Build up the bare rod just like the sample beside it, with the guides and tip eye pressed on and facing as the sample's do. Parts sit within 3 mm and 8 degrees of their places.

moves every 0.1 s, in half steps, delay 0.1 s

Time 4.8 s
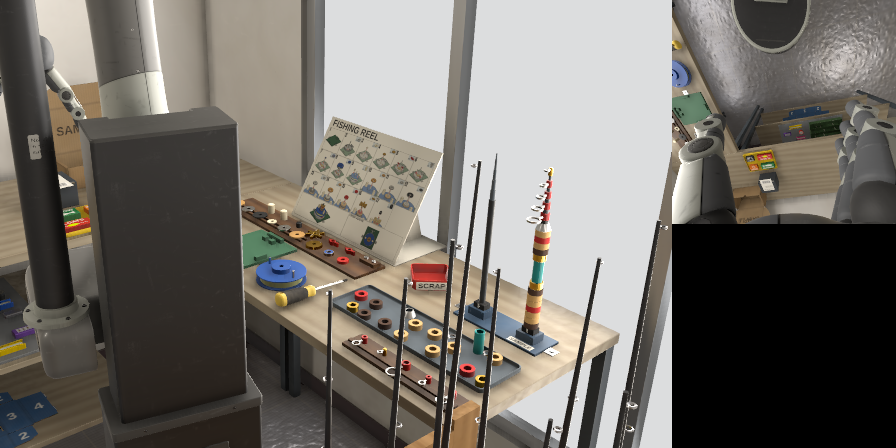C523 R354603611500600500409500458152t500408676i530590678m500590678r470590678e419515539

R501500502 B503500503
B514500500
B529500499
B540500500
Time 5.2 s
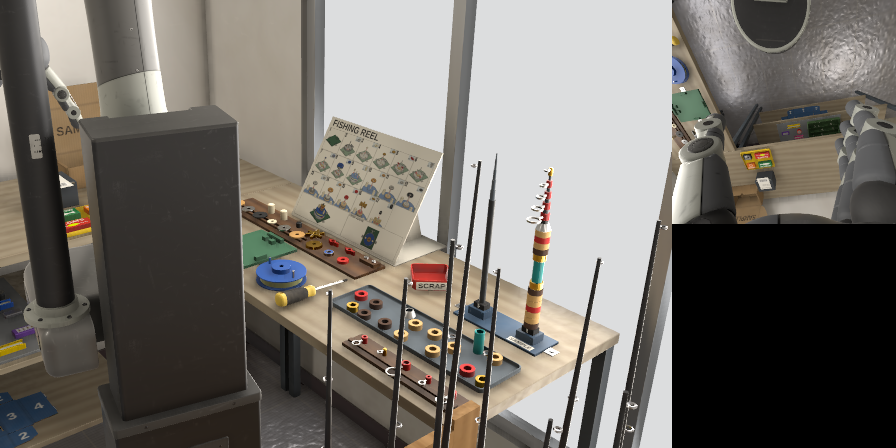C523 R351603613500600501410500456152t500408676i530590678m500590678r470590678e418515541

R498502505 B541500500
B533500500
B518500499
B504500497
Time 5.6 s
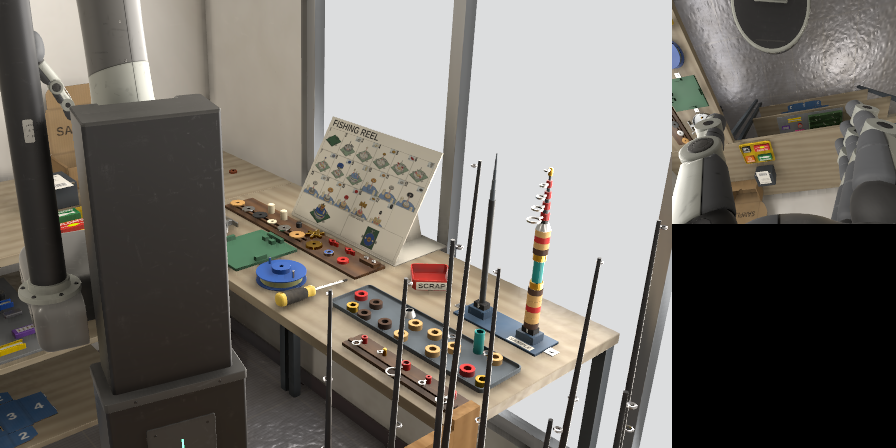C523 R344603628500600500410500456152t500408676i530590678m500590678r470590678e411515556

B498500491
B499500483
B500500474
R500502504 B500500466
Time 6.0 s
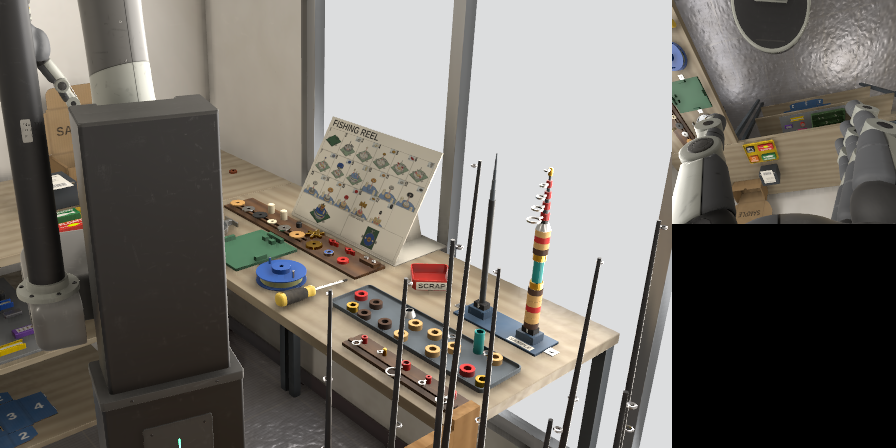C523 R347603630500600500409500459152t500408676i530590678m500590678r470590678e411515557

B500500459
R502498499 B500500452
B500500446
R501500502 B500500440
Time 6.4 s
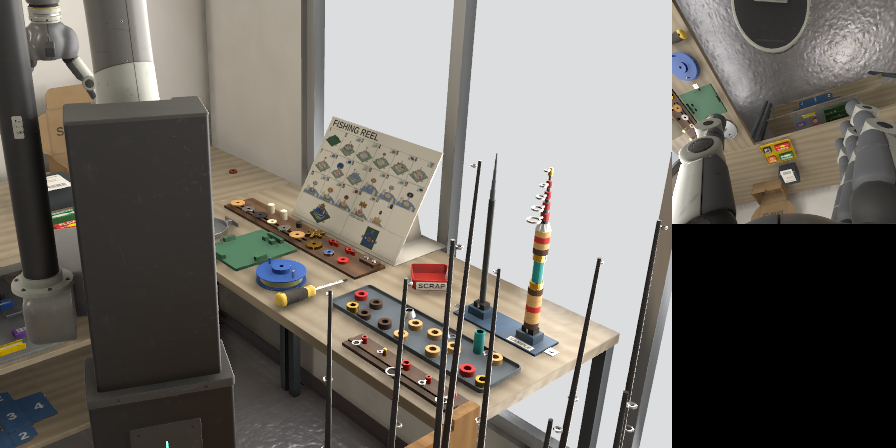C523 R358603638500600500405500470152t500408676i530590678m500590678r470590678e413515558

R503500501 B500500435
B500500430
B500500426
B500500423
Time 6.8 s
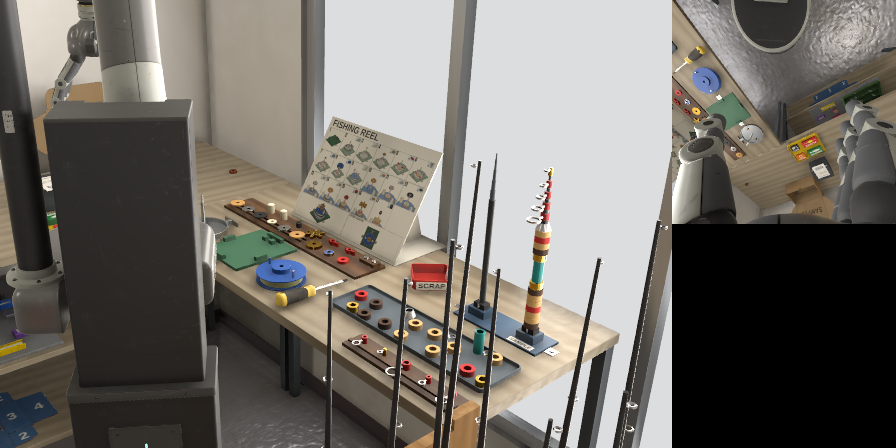C523 R378603649500600500401500489152t500408676i530590678m500590678r470590678e416515560

B500500420
B500500419
B500500418
B500500418
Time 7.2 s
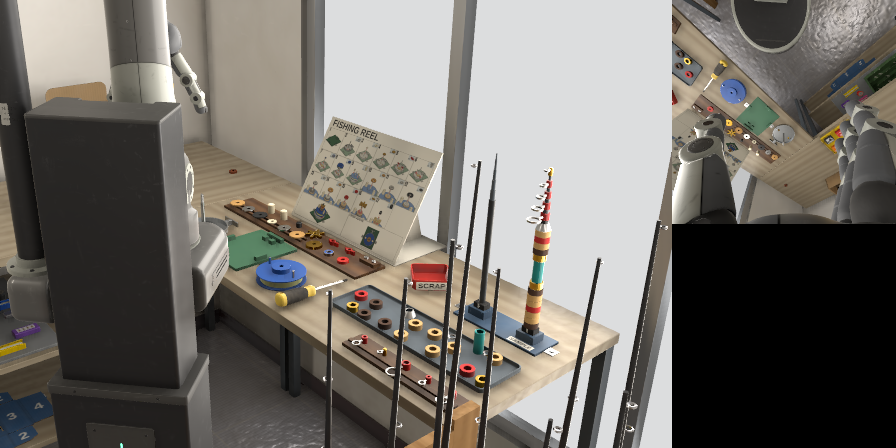C523 R409603656500600500401500517152t500408676i530590678m500590678r470590678e421515560

B500500420
B500500421
B500500423
B500500427
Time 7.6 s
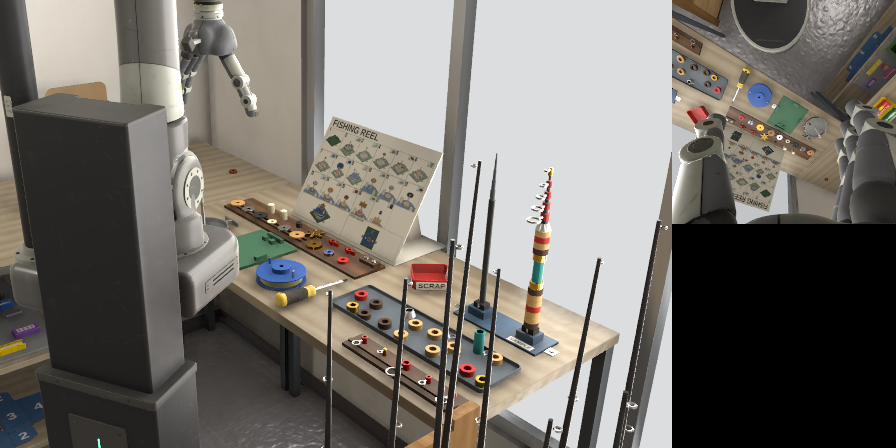C523 R437603656500600500408500540152t500408676i530590678m500590678r470590678e425515560

B500500431
B500500436
B500500441
B500500448
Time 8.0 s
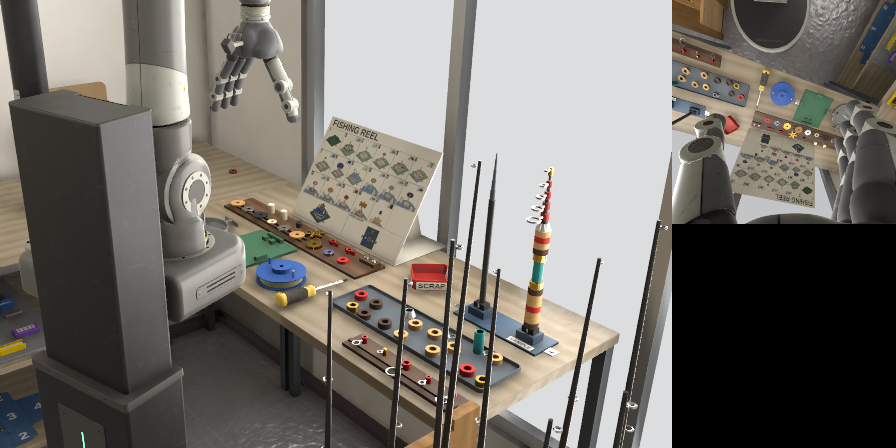C523 R458603651500600500417500556152t500408676i530590678m500590678r470590678e429515558

B500500454
B500500461
R498500501 B500500469
B500500477
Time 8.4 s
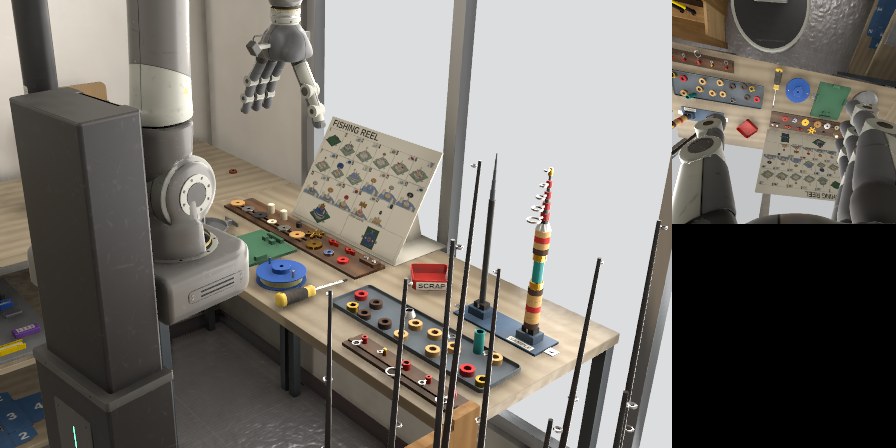C523 R475603643500600500427500569152t500408676i530590678m500590678r470590678e431515557

B500500484
R498500501
hold
hold
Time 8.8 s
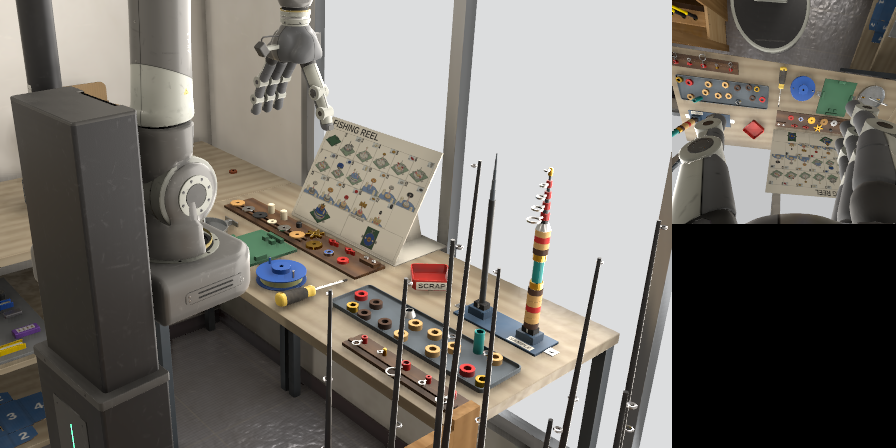C523 R478603641500600500430500571152t500408676i530590678m500590678r470590678e432515556

hold
hold
Ri500501500r500501500
Ri500508497r500508497
Ri500517491r500517491
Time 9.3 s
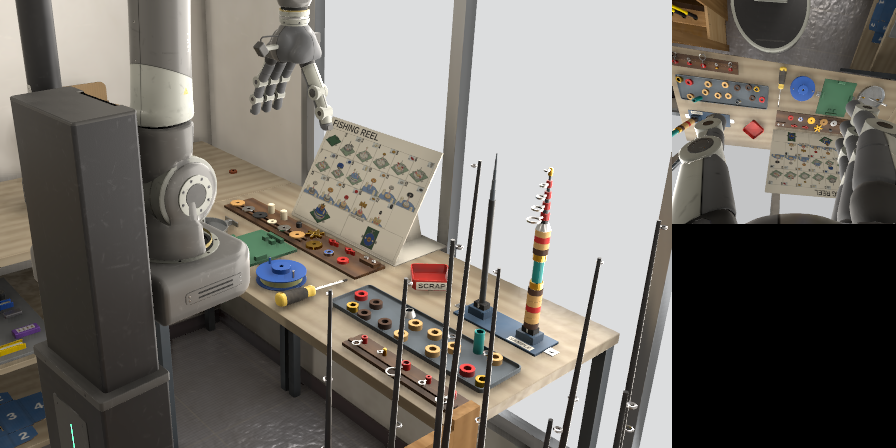C523 R478603642500600500430500571152t500408676i530591678m500590678r470591678e432515556

Ri500528483r500528483
Ri500524484r500524484
Ri500518487r500518487
Ri500510492r500510492
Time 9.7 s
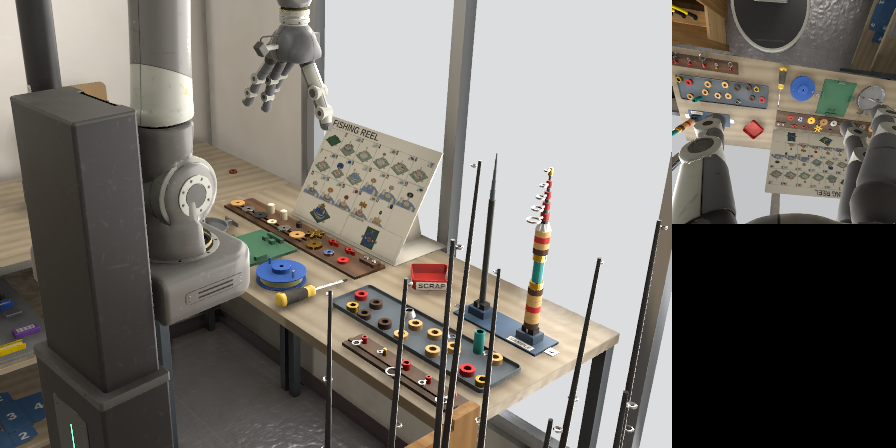C523 R478603642500600500430500571152t500407676i530617663m500590678r470617663e432515556

hold
hold
R510518494502498499500t500506500m500494500
R520536485505496496500t500512500m500488500
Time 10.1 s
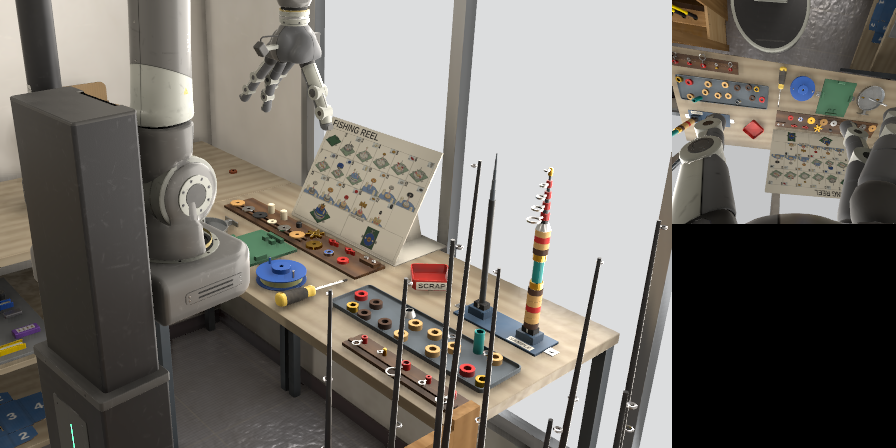C523 R478603642500600500430500571152t500407676i530625657m500590678r470625657e432515556

R527544480507494495500
R527546480507494495500t500510499m500490499
R529548482507496495500t500508499m500489499
R529548482507494495500t500507500m500489500
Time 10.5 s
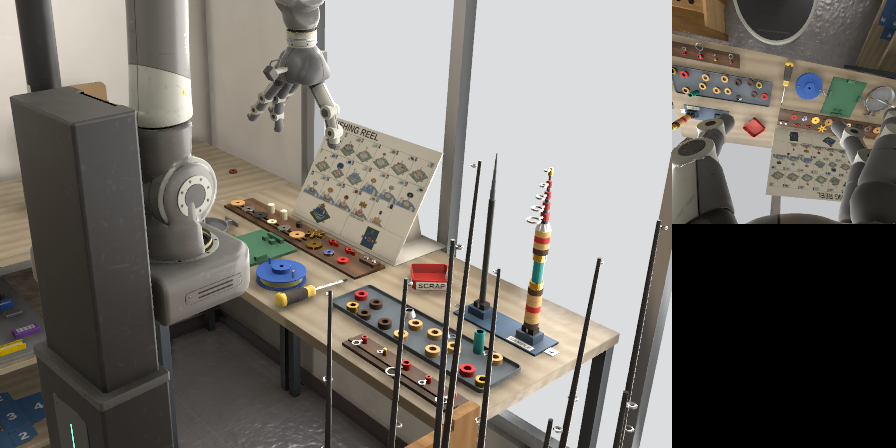C523 R484614638503600505427499568132t500420676i530625657m500576678r470625657e431515555

R528548480507494495500t500507500m500488500
R528548480508494494500t500507500m500487500
R529548482509494496500t500507500m500488500
R528548480507496497500t500508500m500488500
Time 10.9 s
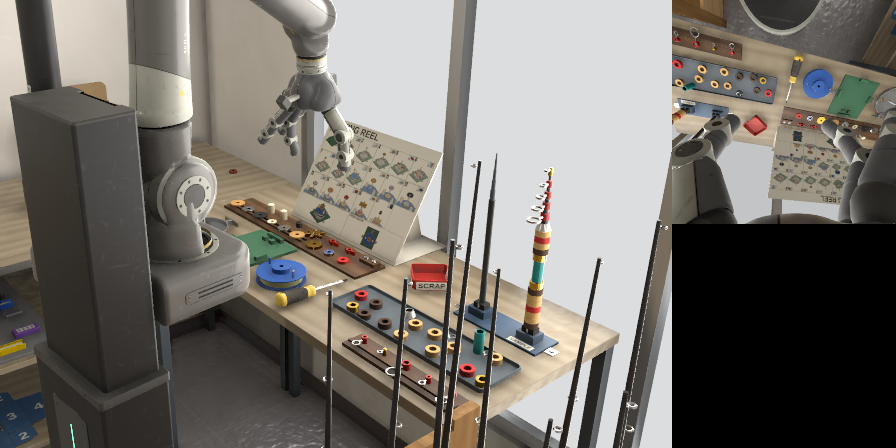C523 R491624633506599510424498565109t500428676i530625657m500561678r470625657e432515555

R528548480507496495500t500508499m500488500
R527548482507494495500t500509500m500488497
R528548480508494494500t500509499m500488491
R528548480508494494500t500510500m500487485
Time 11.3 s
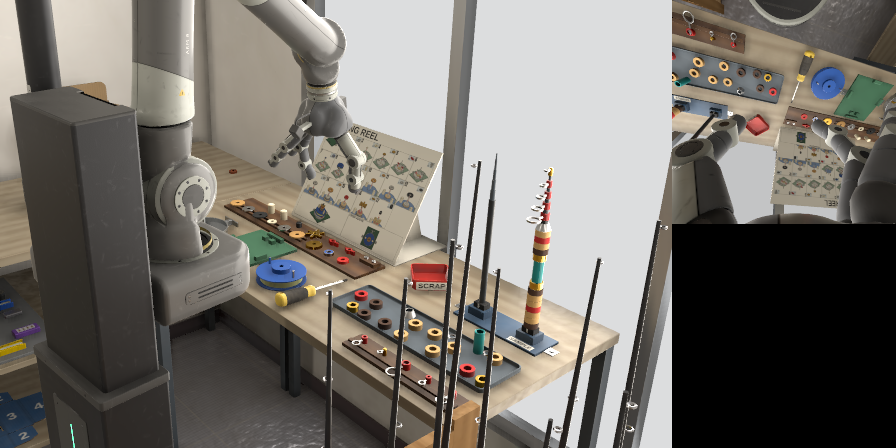C523 R497635629508598516421497561086t500437676i530625657m500547677r470625657e434515556

R528548480507494495500t500510500m500488485
R527548482507496495500t500510500m500489490
R529548482507496497500t500511496m500490496
R528546480507494497500t500512490m500498499
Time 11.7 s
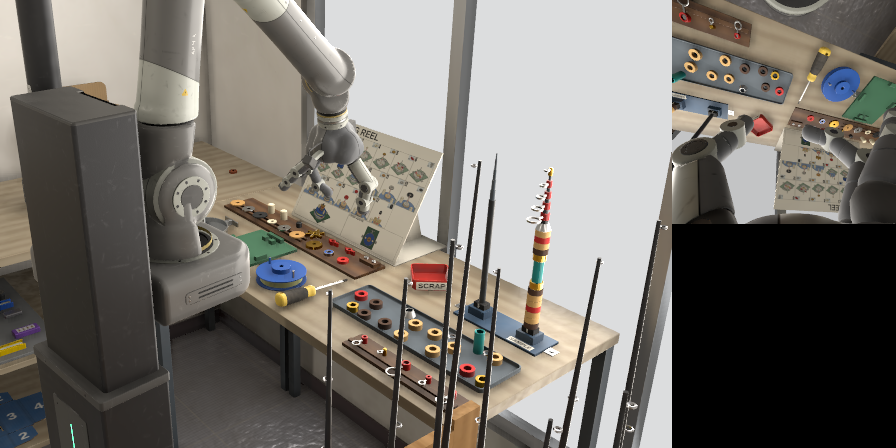C523 R503646625511597521419496558061t500447676i530625657m500532661r470625657e439515559

R528548480507494495500t500512486m500496500
R527548480508494494500t500513485
R528548480509496496500t500511490
R528548480507496497500t500508495
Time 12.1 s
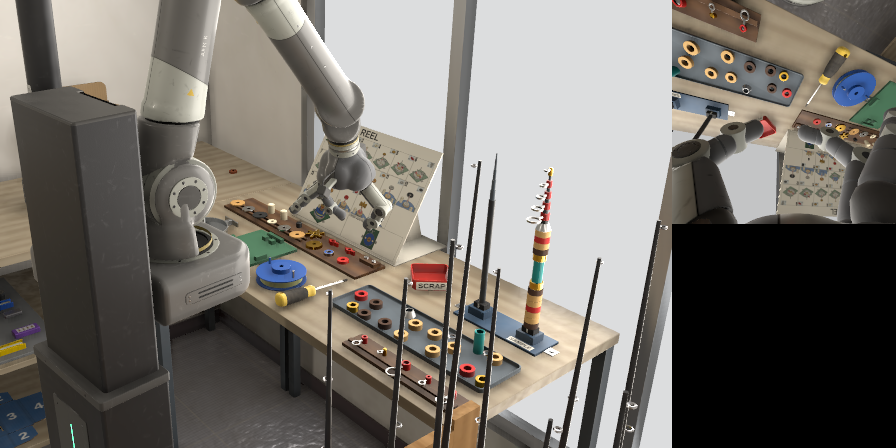C523 R509657621512595527416495554040t500464661i530625657m500527660r470625657e446516564

R529548482507494497500t500506499
R527546482507494497500t500496504i500499501m500495498r500499501
R520534485507496497500t500506499i500494505m500482491r500494505
R511522491t500502500i500499500m500501500r500499500
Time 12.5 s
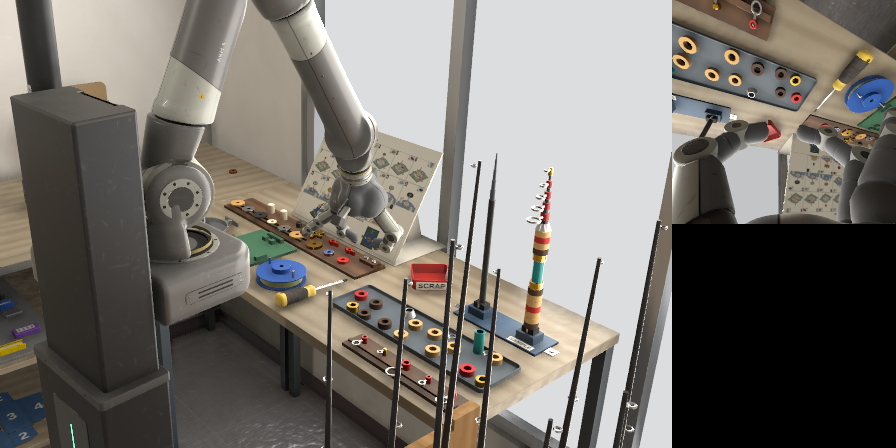C523 R515666618513594532414494551033t500469658i530625657m500526660r470625657e459520566

R508518493501498497500i500501499m500505502r500501499
R508516494503498497500
R510516494504498498500
R513518490504498498500
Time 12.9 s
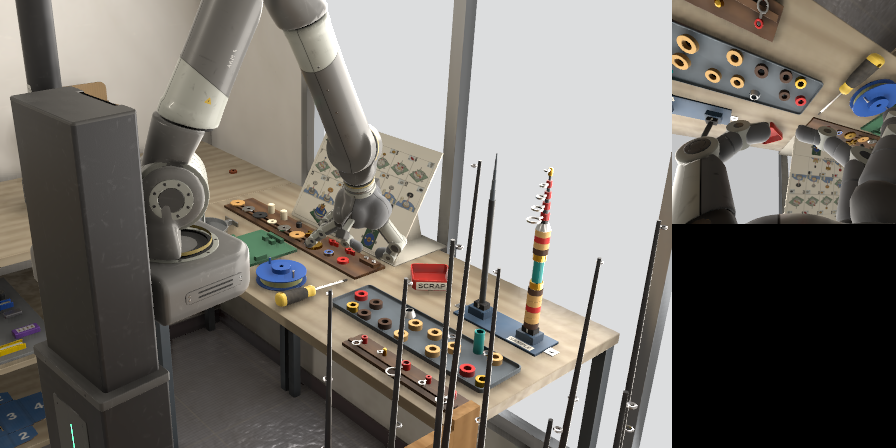C523 R518671616514593535413495549031t500471658i530625657m500525660r470625657e466522562

R516526491504498498500
R519532488506496498500
R521538487506496500500
R522546485508496499500
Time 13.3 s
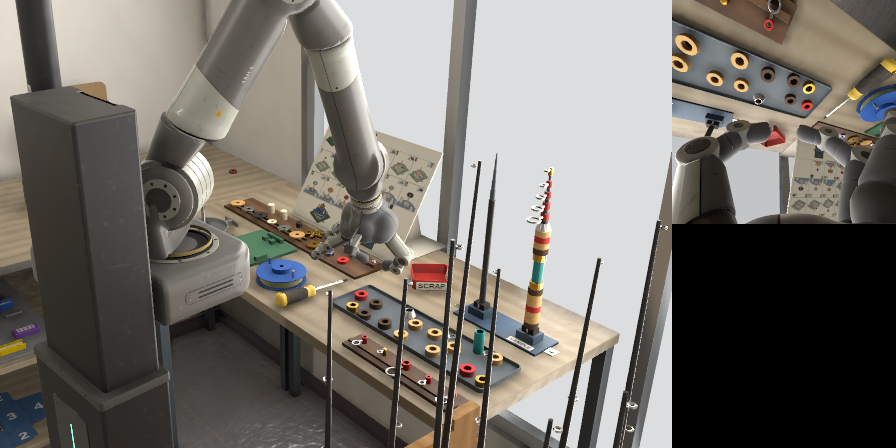C523 R521677613514591538412494547031t500471658i530625657m500526660r470625657e478527552

R521552487506496498500
R519554488506498498500
R513558490504498498500e563562459
R510558494504498498500e555558475
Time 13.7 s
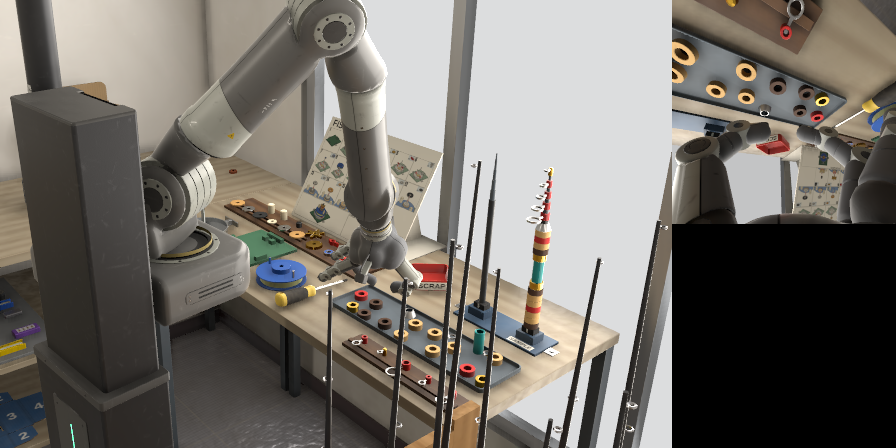C523 R525687611514590542411493545031t500471658i530625657m500526660r470625657e494539538

R507554497
R501548497
R499532498
R499514498
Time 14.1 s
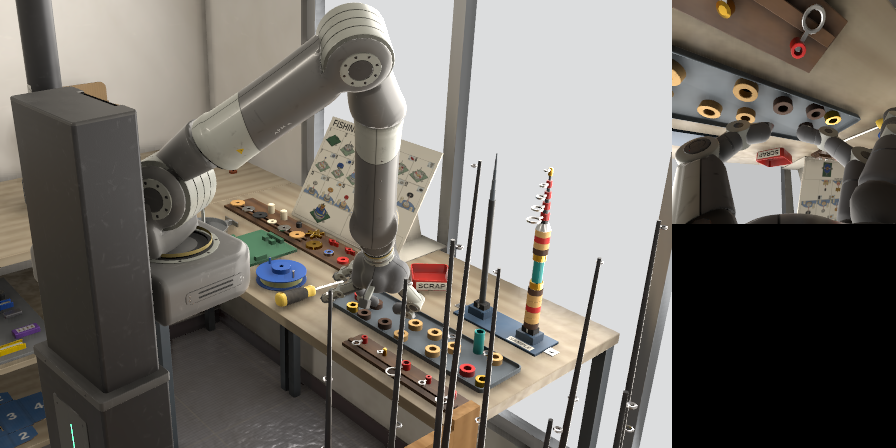C523 R527700610514589544410493544031t500471658i530625657m500526660r470625657e505551534

hold
hold
hold
R501514502e509510507
R499526503e517520510
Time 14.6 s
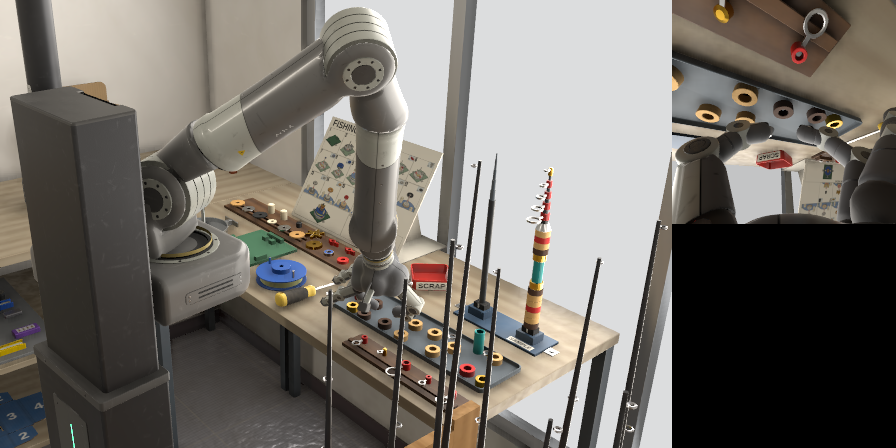C523 R527701610514589543410493544031t500471658i530625657m500526660r470625657e506552534

R499528503e519522510
R498524501e516520507
R497514499e509512505
hold
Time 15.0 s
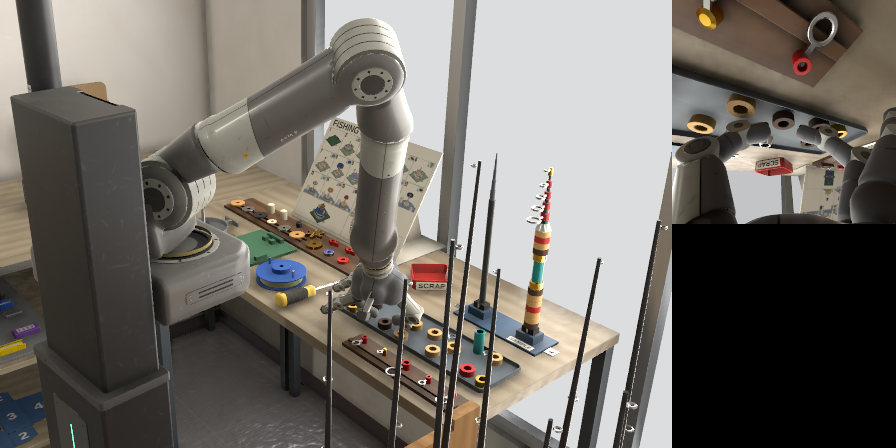C523 R527706610514589543410493544031t500471658i530625657m500526660r470625657e510557536

R500500500
hold
Rt500505500m500496500
Rm500495500
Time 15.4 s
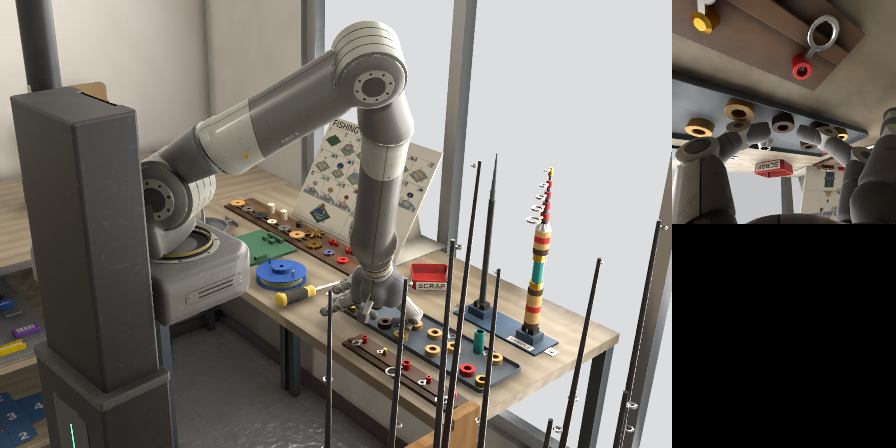C523 R526707610514589543410493544031t500471658i530625657m500526660r470625657e510557536

Rt500505500m500495500
Rt500504500m500495500
Rm500495500
Rt500498500m500499500
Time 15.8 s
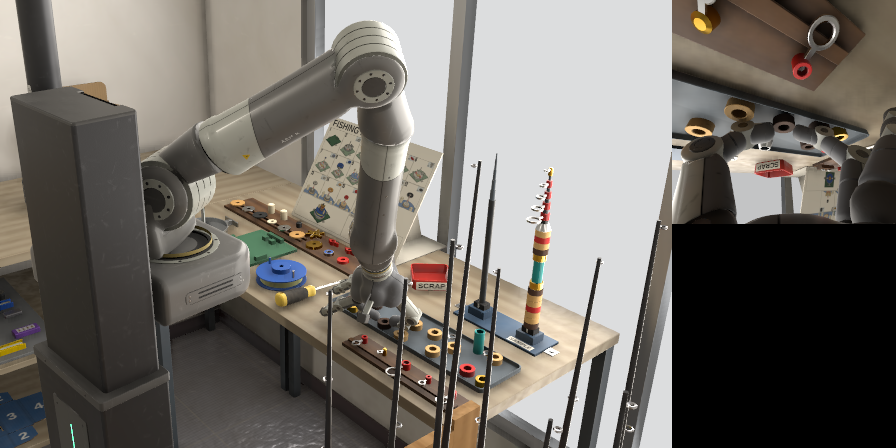C523 R526707610514589543410493544022t500476658i530625657m500521660r470625657e510557537

Rt500500498i500498502m500497498r500498502
Rt500502497i500493506m500495496r500493506
R500498500m500494497
R500482500t500504498i500492506m500493497r500492506
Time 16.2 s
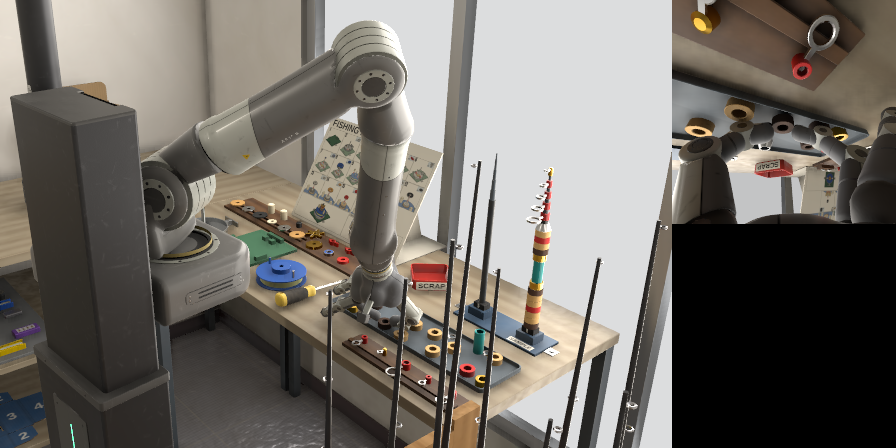C523 R526707610514589543410493544021t500475658i530621660m500520659r470621660e510557537

R500462500i500492506r500492506
R503442501i500492506r500492506
R509426501t500505498i500492505r500492505
R520414501i500492505r500492505
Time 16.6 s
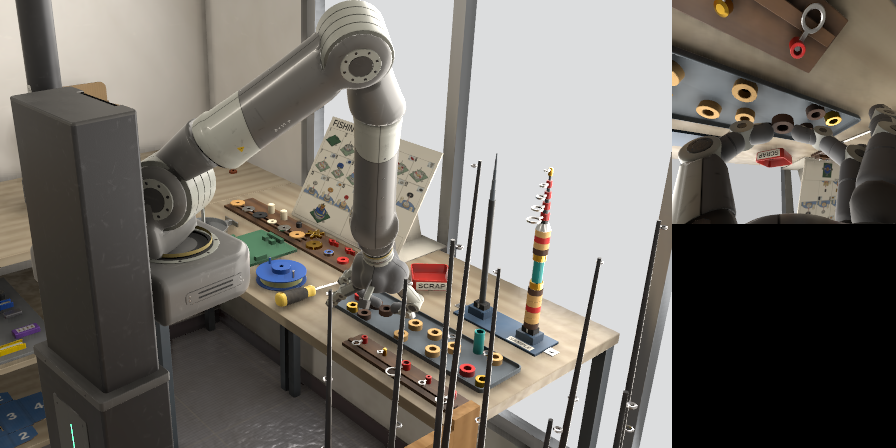C523 R527698610514589543410493544021t500475658i530612667m500520660r470612667e505550537

R528408504i500492505m500492497r500492505
R539406506i500492505r500492505
R545406505t500505498i500492505r500492505
R547408504i500493504r500493504e445460503
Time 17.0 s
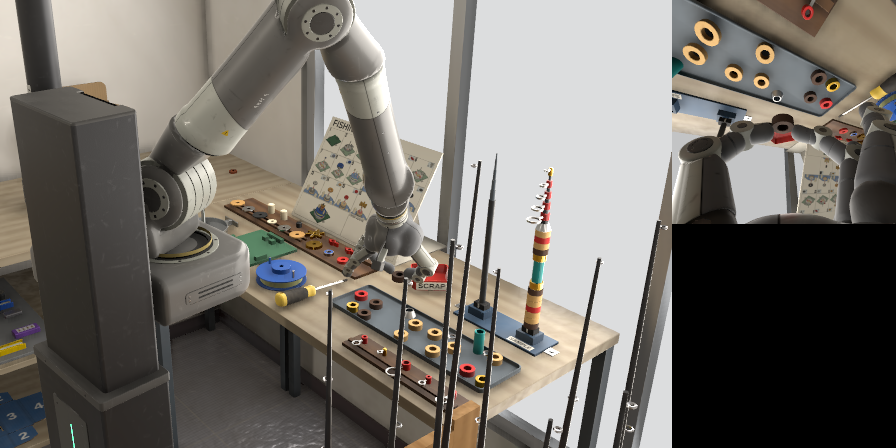C523 R533680611515589543410493544021t500475658i530604672m500520660r470604672e490536536

R550408506e449466508
R550406506e455472507
R548406506e460476508
R547408504e465480510
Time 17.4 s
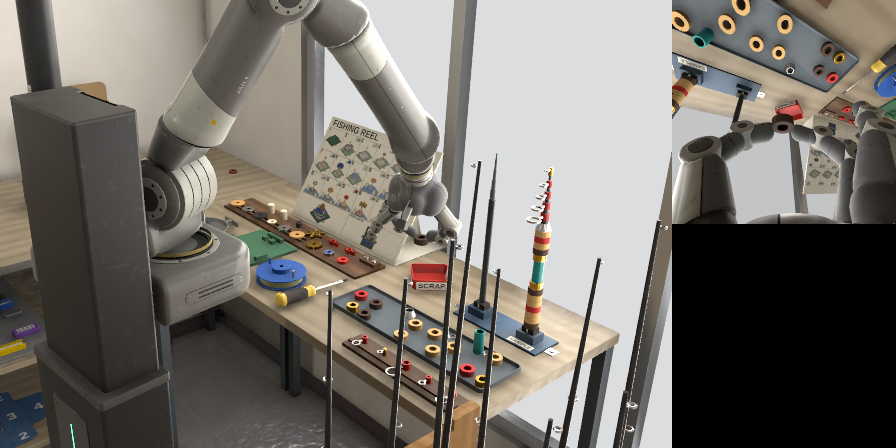C523 R544656611514589543410493544021t500475658i530598675m500519660r470598675e478528538

R548408506
R550406506
R550406506
R549408504
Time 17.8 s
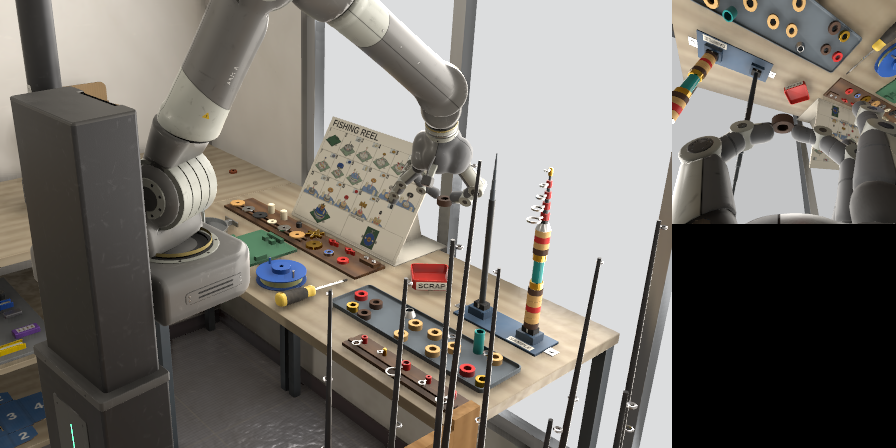C523 R555636612514589543410493544021t500475658i530598676m500519660r470598676e471524541

R550410506
R553418513
R558430521
R563454533
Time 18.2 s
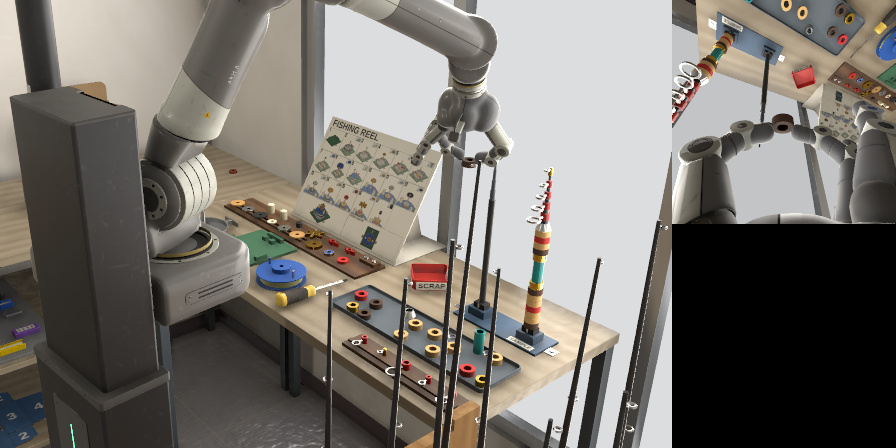C523 R566616614514589543410493544021t500475658i530598676m500519660r470598676e471524542

R563476539
R552492537
R537500528
R518502517
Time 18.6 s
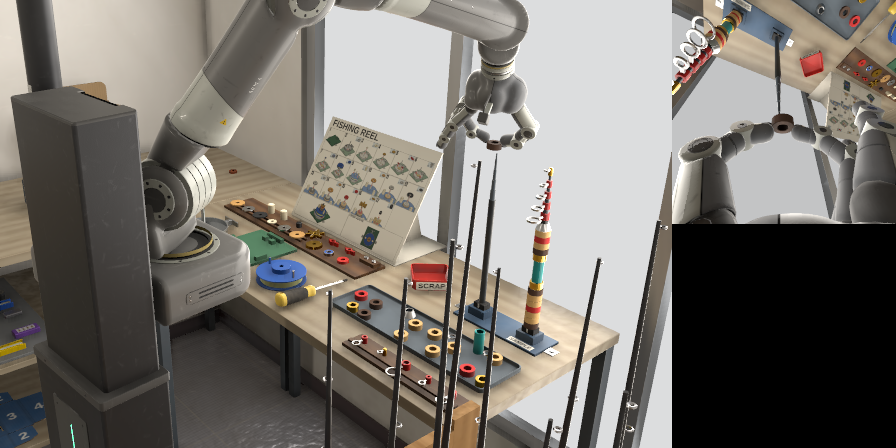C523 R577612621513589543410492543021t500475658i530598676m500519660r470598676e483530545

hold
R500500500
hold
R500504500
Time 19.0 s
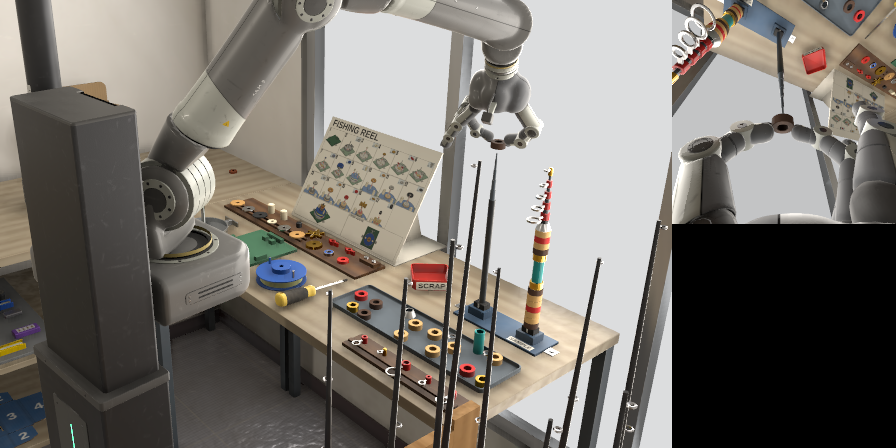C523 R580612623514589543410493544021t500475658i530598676m500519660r470598676e486531546

R498518501
R499534503
R499546503
R500552500
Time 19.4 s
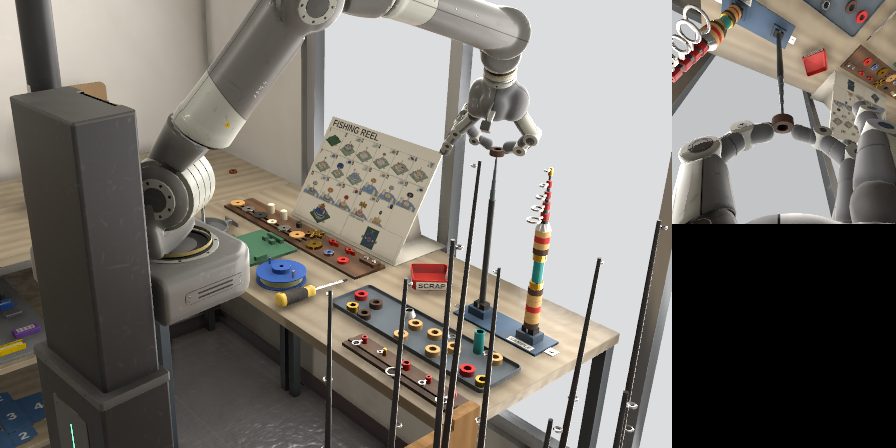C523 R580617624514589543410493544021t500475658i530598676m500519660r470598676e486532546

R499560498497500499500
R500566500
R501570502500500500500
R499570498
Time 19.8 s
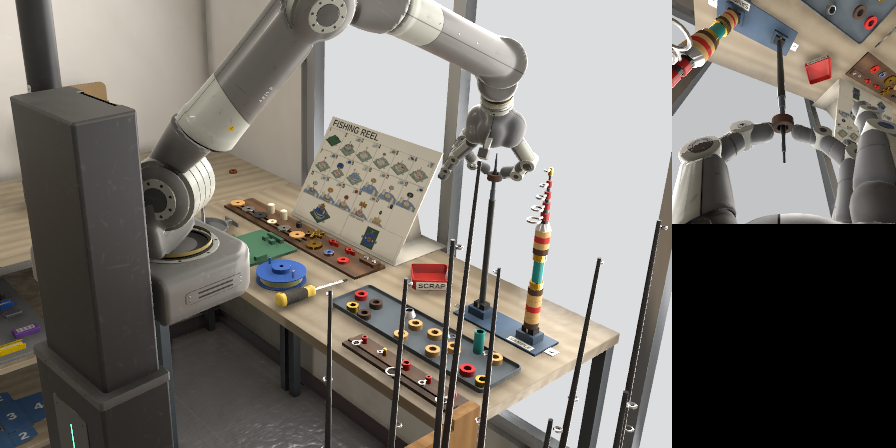C523 R580629624514589542410494544021t500475658i530598676m500519660r470598676e490535546

R499572498
R500576500
R500584500
R499592498
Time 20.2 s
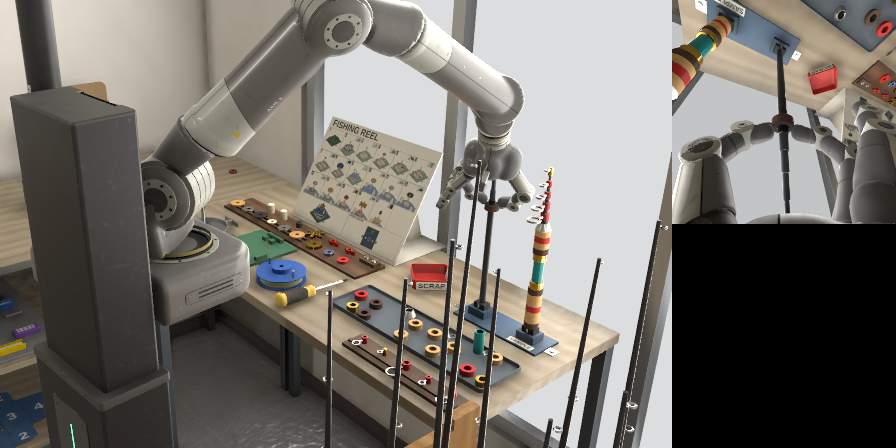C523 R580648624514589543410493544021t500475658i530598676m500519660r470598676e496540545

R499594498
R500594500
R500594500
R499594498
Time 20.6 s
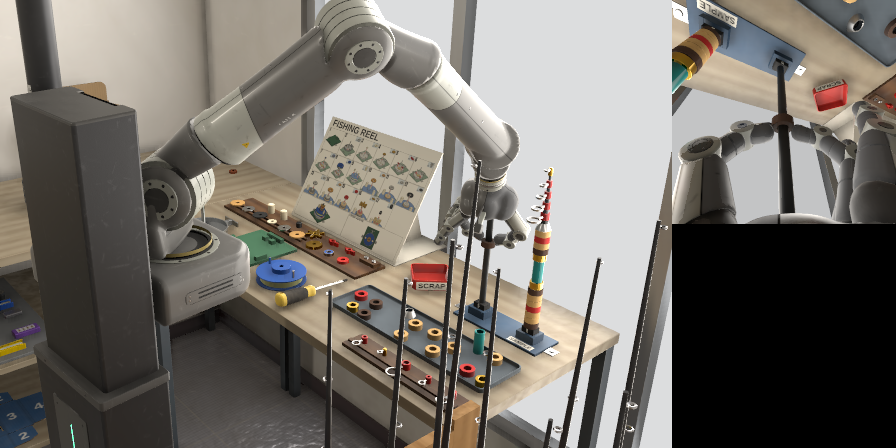C523 R580669623514589543410493544021t500475658i530598676m500520660r470598676e505549545

R499594498
R498592501
R500582500
R499568498
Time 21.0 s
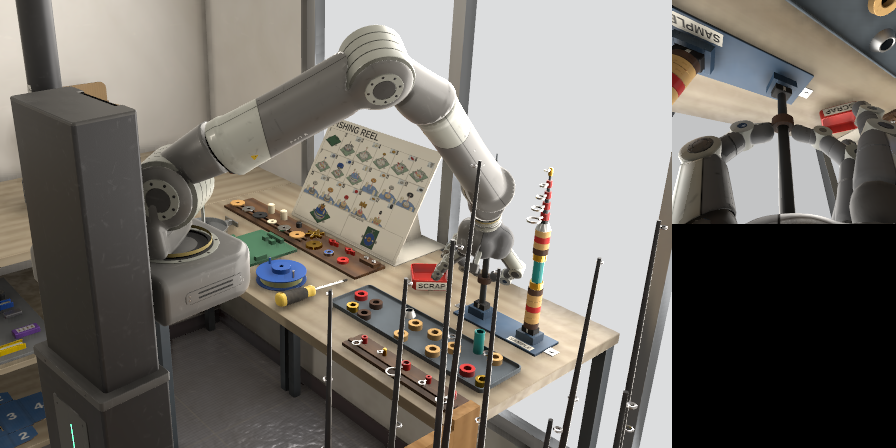C523 R580689623514589543410493544021t500476658i530598676m500520660r470598676e513560546

R499548498
R500532500
R500516500
hold
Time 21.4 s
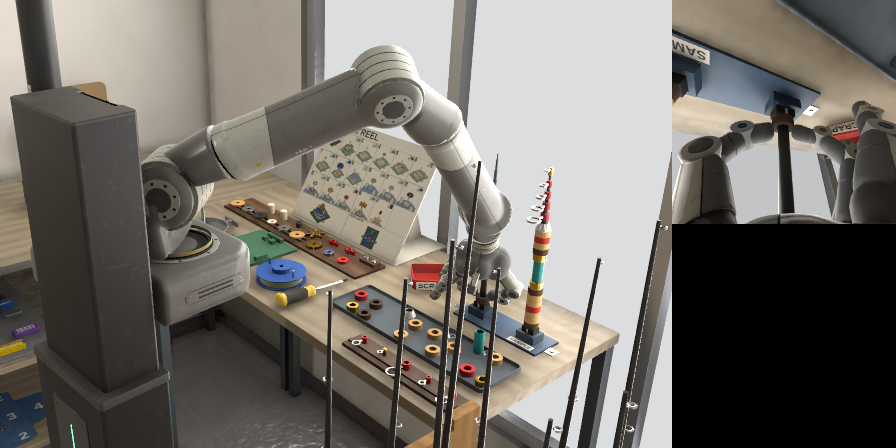C523 R580699623514589543410493544020t500476658i530598676m500520660r470598676e518568546

hold
hold
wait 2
Rt500504499m500493497
Rt500501500m500498499
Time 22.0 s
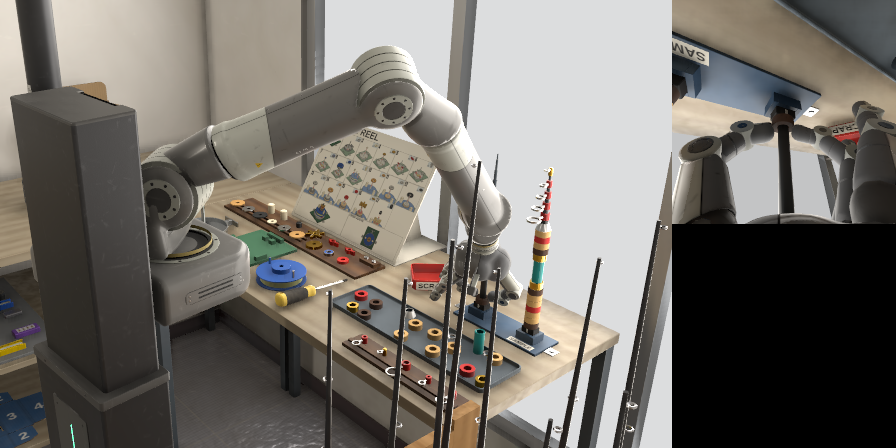C523 R580699623514589543410493544020t500476658i530598676m500520660r470598676e518568546

Rt500499500m500501500
Rt500498500m500502500
Rt500496500m500504500
Rt500495500i500505497m500506500r500505497
